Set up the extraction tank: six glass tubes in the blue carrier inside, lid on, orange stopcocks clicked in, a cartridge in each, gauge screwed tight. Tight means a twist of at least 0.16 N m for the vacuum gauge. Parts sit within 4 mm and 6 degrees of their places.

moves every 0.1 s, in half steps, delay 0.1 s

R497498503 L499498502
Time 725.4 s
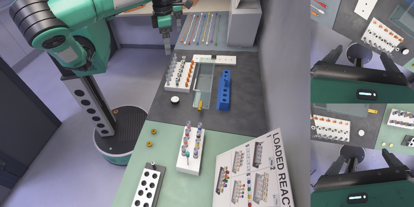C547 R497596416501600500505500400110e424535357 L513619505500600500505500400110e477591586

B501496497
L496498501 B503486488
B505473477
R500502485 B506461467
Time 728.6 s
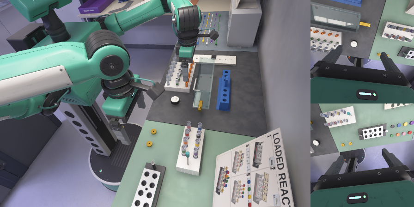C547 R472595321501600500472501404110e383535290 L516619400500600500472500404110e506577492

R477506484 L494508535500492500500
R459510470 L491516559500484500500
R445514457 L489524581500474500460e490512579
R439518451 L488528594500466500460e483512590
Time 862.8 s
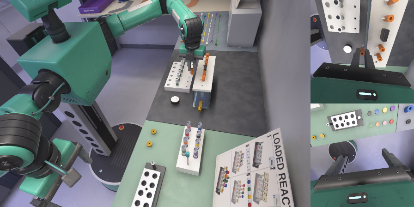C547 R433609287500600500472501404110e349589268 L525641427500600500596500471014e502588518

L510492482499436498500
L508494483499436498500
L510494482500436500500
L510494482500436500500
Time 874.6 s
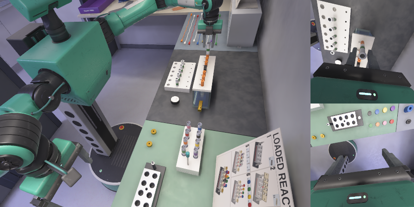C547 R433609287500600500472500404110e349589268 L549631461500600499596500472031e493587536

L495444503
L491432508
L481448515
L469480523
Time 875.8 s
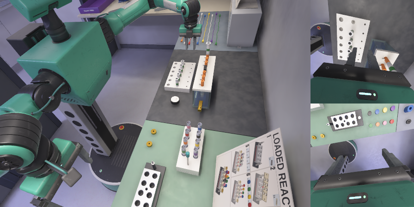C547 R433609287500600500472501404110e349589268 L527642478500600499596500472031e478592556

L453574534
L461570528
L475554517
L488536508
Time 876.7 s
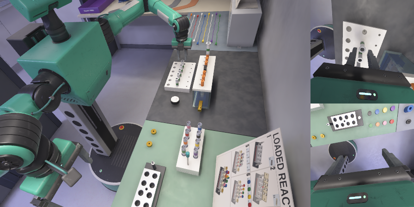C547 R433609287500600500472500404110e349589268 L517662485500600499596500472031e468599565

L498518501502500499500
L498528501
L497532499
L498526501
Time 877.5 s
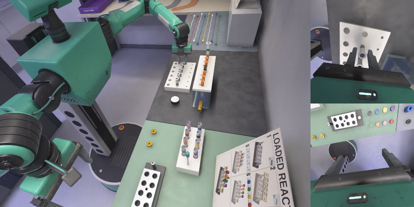C547 R433609287500600500472500404110e349589268 L517670485500600500596500472031e469601564

L498498501500502500469
hold
hold
hold
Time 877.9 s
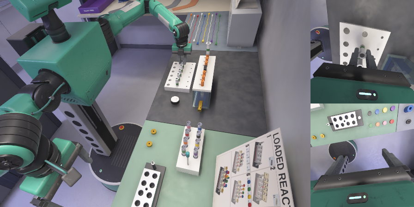C547 R433609287500600500472500404110e349589268 L517670485500600500596500471021e469601564

L498490501
L498476501
L499452498
L502426496
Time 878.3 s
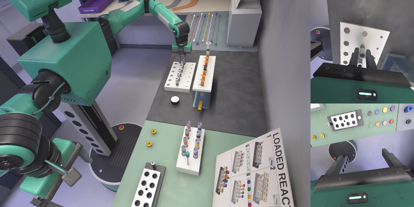C547 R433609287500600500472500404110e349589268 L517668485500600500596500471021e469601564

L509410492e511472491
L518406481e525464479
L530410469
L541420456
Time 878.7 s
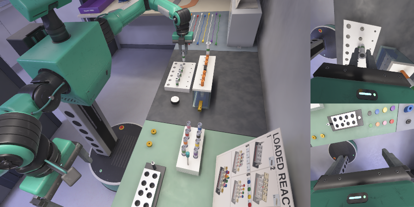C547 R433609287500600500472500404110e349589268 L520647481500600500596500471021e473594560

L548428449
L550432445
L550434445499498498500
L550434445
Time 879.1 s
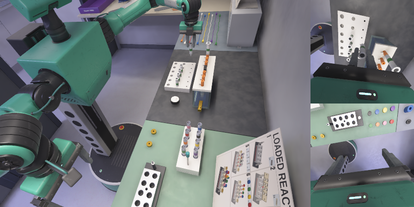C547 R433609287500600500472500404110e349589268 L530633471500600500596500471021e482589551

L551436447
L551442447e540464430
L544466454
L532500465
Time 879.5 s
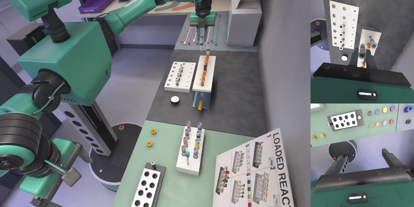C547 R433609287500600500472500404110e349589268 L542619459500600500596500472021e492582536

L520526480
L508534494
L501526502
hold
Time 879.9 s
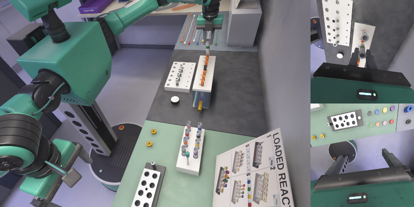C547 R433609287500600500472501404110e349589268 L547623453500600500596500472021e496582531

L498502501
hold
hold
L498506504
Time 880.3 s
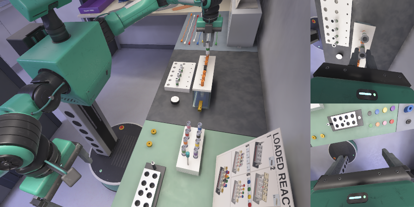C547 R433609287500600500472501404110e349589268 L547625453501600500596499472021e496583531

L498514504501502502500
L498518504
L499516503
L498516501
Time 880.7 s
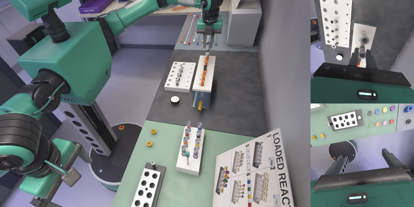C547 R433609287500600500472500404110e349589268 L547627453500600501596500471021e496584531

L497516502
L498514504
L499510503
L498506501
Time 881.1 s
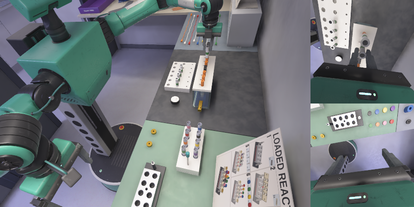C547 R433609287500600500472500404110e349589268 L547631453500600500596500471021e496586531

hold
hold
L498504501
L498502501498500501515
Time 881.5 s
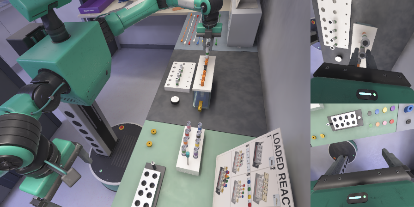C547 R433609287500600500472501404110e349589268 L547631453500600501596500471021e496586531

L498500501498500501510
hold
hold
L497496502
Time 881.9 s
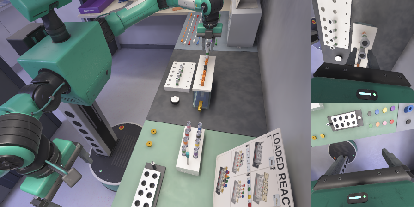C547 R433609287500600500472500404110e349589268 L547631453499600500596501471031e496586531

L498484501
L499468503
L495446503
L490432507
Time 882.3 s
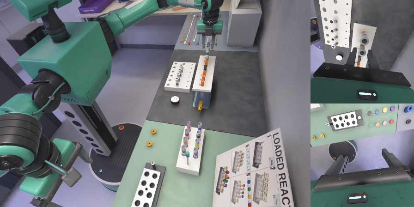C547 R433609287500600500472500404110e349589268 L547627453499600500596501471031e496585531

L478448514
L467480522e485490522
L458522530e478506539
L449552536
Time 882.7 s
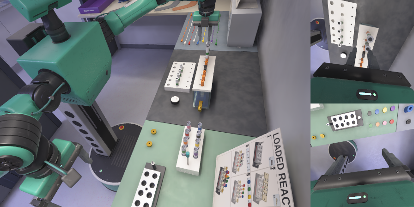C547 R433609287500600500472501404110e349589268 L540620457500600500596500471031e492582536

L446568538500500500500
L445570536
L444572535
L445572536
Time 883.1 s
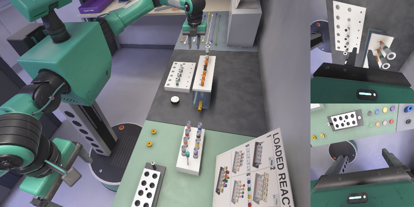C547 R433609287500600500472501404110e349589268 L530634464500600500596500471031e487587545

L445572536
L444572535500498500500
L452574532e467524536
L462572525e473516528
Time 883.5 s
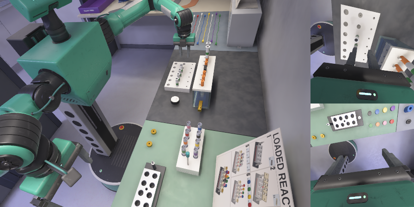C547 R433609287500600500472501404110e349589268 L518651472500600500596500472031e479595555

L476556514e487518513
L490536507e496516505
L497516502e499506503
L497504502
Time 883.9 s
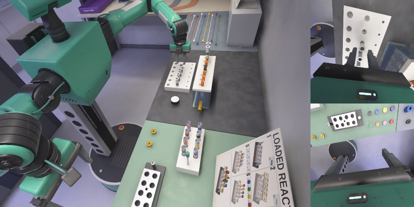C547 R433609287500600500472501404110e349589268 L514662475500600500596500472031e475599559

L498498501
hold
L498500501
L498508501
L498520501499502498500
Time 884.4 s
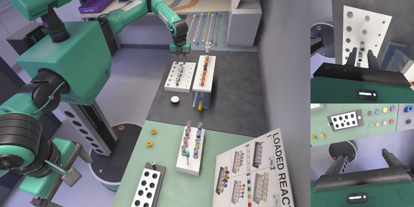C547 R433609287500600500472500404110e349589268 L514662475500600500596500472031e475599559

L498528501
L499532503
L498526501
L498516501
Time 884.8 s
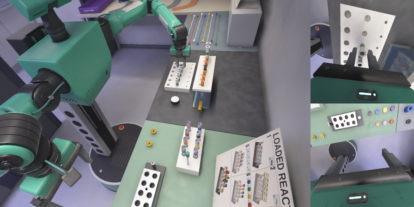C547 R433609287500600500472500404110e349589268 L514669475500600500596499471031e475601559

L498506501
hold
L498500501
L498500501500500500469
hold
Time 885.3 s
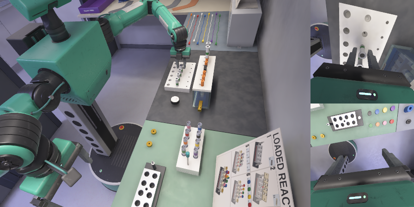C547 R433609287500600500472500404110e349589268 L514670475501600500596499471031e475602559

hold
hold
L498490501
L498476501
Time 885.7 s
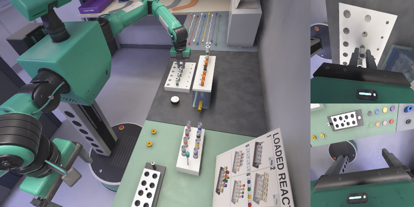C547 R433609287500600500472500404110e349589268 L514671475500600500596500471021e475602559

Re498494501 L500452500e500480500
L502424499
L509408492
L518406481
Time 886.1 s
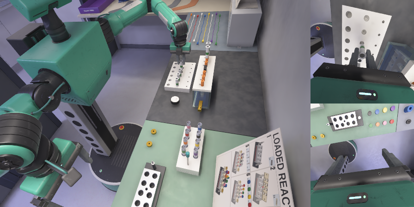C547 R433609287500600500472500404110e349589268 L514660474501600500596499471021e475598559

L531412470
L541420461e543466452
L547426452e546462446
L551430450
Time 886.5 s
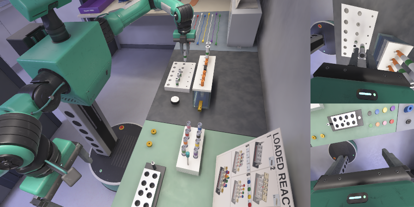C547 R433609287500600500472500404110e349589268 L523639466500600500596500471021e484589549

L552434449
L554434448
L554436448
L551442450
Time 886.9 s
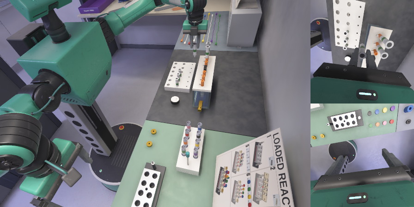C547 R433609287500600500472500404110e349589268 L533626456500600500596500471021e491584539

L543466457
L533502466
L521528481
L508534494e506508491
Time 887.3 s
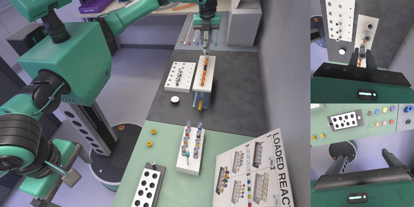C547 R433609287500600500472501404110e349589268 L543619446500600500596500471021e497581526

L501526502
hold
hold
hold
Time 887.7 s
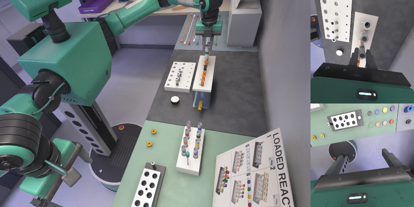C547 R433609287500600500472500404110e349589268 L544624445501600500596499471021e498582526

L498508501
L499516503
L498518504
L498516504
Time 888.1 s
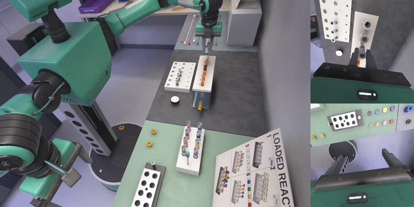C547 R433609287500600500472501404110e349589268 L545626444500600500596500471021e498583526

L498516501
L498516501
L498514501
L498512501
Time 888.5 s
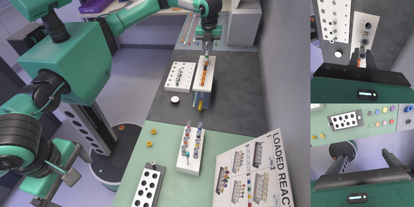C547 R433609287500600500472501404110e349589268 L545630445501600500596500471021e498585526

hold
L498506501
hold
hold
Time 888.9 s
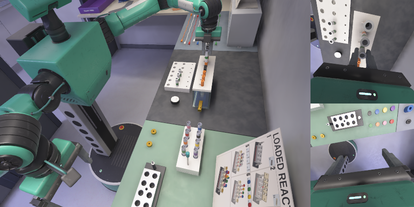C547 R433609287500600500472501404110e349589268 L545631444501600500596499471021e498585526

L499502503
L498500504498500501515
L498500504500498500510
hold
L498496501500500500500
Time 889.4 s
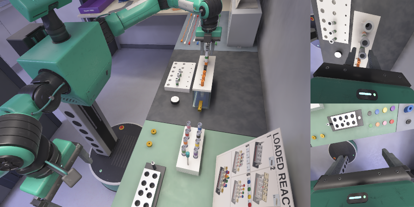C547 R433609287500600500472500404110e349589268 L545632445500600500596500472031e498585526

L498494501
L498484501
L497470502
L495446503
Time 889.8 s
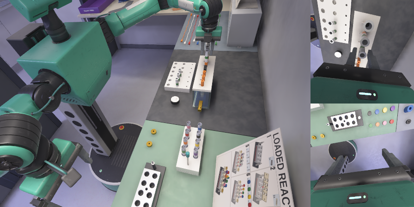C547 R433609287500600500472500404110e349589268 L545629445500600500596500472031e498584526

L490432507
L478450514
L467482522
L455520530
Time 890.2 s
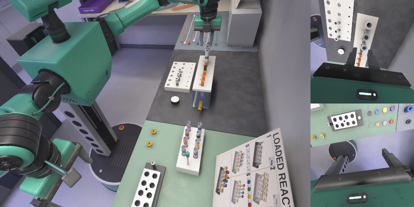C547 R433609287500600500472501404110e349589268 L542619446500600500596500472031e497580527

L447550535e479522548
L444566535e477528549
L442570536e476532547
L442572536e473528546
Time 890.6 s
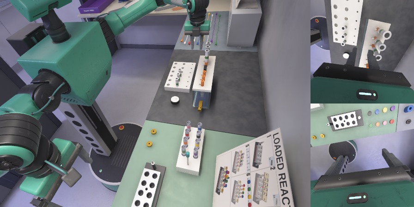C547 R433609287500600500472501404110e349589268 L530630453500600500596500472031e491586540

L443572533
L443572533
L445572534
L454574528
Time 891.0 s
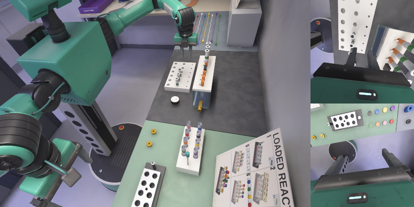C547 R433609287500600500472501404110e349589268 L519644460500600500596500472031e486591548

L464574521
L478558514
L490536507
L495516503
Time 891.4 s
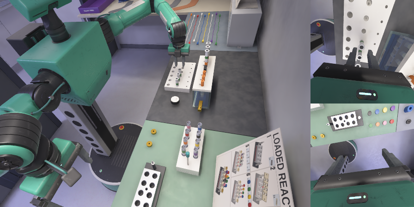C547 R433609287500600500472500404110e349589268 L511661465500600500596500471031e482598553

hold
L498498501
hold
L500500500
L500508500
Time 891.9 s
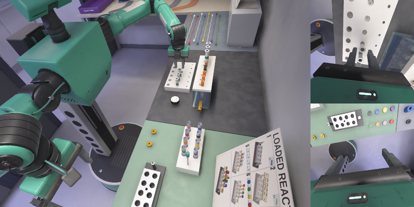C547 R433609287500600500472500404110e349589268 L511662465500600500596500471031e481599553

L498520501
L498528501
L498532501e502506499
L498526501e503502498
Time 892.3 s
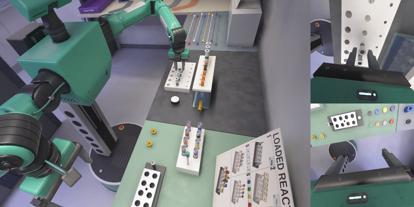C547 R433609287500600500472500404110e349589268 L511667464500600500596500471031e482600553

L498516501
hold
hold
L498500501499500498469
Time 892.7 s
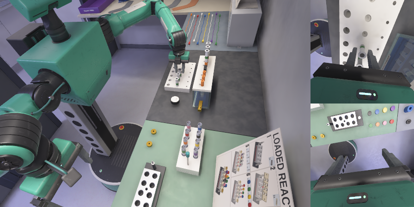C547 R433609287500600500472500404110e349589268 L511670464500600500596500471031e482601552

hold
hold
hold
L499496503
L499482503
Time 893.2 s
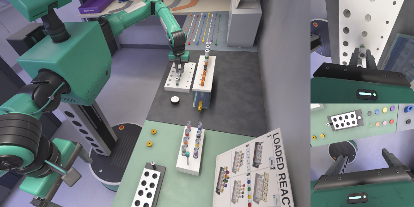C547 R433609287500600500472500404110e349589268 L511670464501600500596499471021e482601553

L498464501
L499436498
L502412496
L512404482
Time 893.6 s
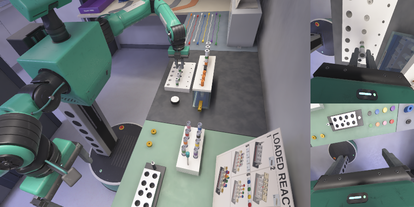C547 R433609287500600500472500404110e349589268 L511657464501600499596499471021e482597553

L523410466e529460464
L536422450
L545434437
L549444429
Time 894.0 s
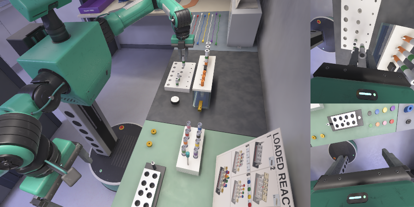C547 R433609287500600500472500404110e349589268 L518641455500600500596499472021e487590546

L551448428
L551448428
L551450428
L550454431e531472417
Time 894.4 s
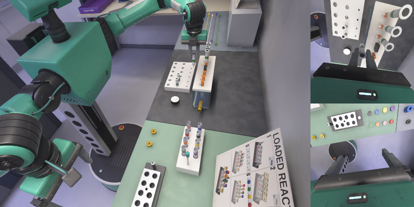C547 R433609287500600500472500404110e349589268 L529630438500600500596500472021e497585529

L546462436e524476424
L532482455e517490443
L516502477e509500470
L507506496
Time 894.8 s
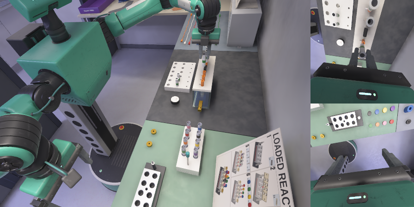C547 R433609287500600501472501404110e349589268 L538624426500600500596500472021e502580513

hold
hold
hold
L498508501500502500500
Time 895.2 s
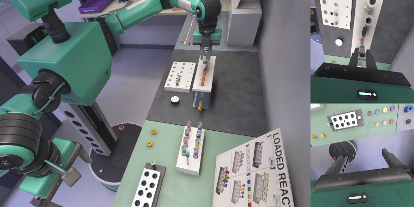C547 R433609287500600500472500404110e349589268 L539624425501600500596499472021e503580512

L498516501
L497518502
L498516504
L499516503
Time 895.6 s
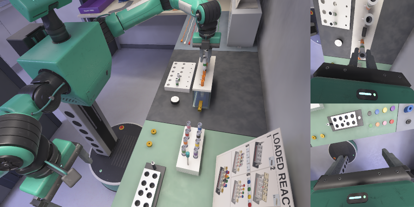C547 R433609287500600500472501404110e349589268 L539628425501600500596499471021e503581512

L499516503
L498516501
L498512501
L497506502
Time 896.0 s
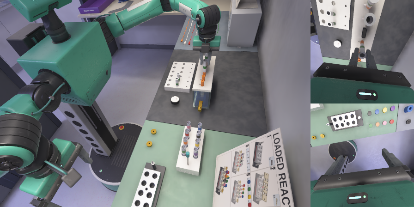C547 R433609287500600500472501404110e349589268 L539631425501600500596499471021e503583512

hold
L498506504499500503500
hold
hold
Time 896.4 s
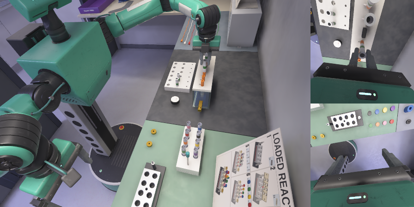C547 R433609287500600500472501404110e349589268 L539631425501600499596499471021e503583512

L498504504
L498500504501500502515
L498500504501500502510
L498498501
hold
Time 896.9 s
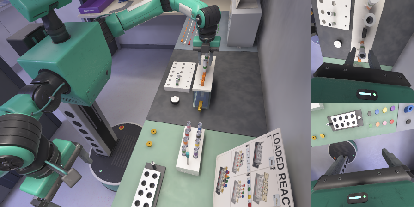C547 R433609287500600500472501404110e349589268 L539632425500600500596500471031e503584512

L497494502
L498482504
L499468503
L496446505
